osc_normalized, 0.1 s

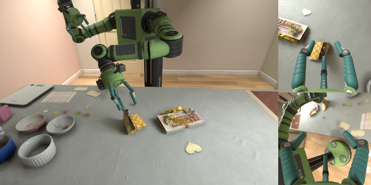R 407 -20 301, -1 78 -63, 96 -17 -23, 102. L 497 436 95, 8 72 -69, 90 25 36, 62. Camera 753 814 412, -56 -66 -50, -74 67 -4

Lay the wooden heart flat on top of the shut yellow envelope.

[0.000, 0.000, 0.000, 0.000, 0.000, 0.000, -1.00, -0.029, 0.013, -0.013, 0.000, 0.000, 0.000, -0.21]
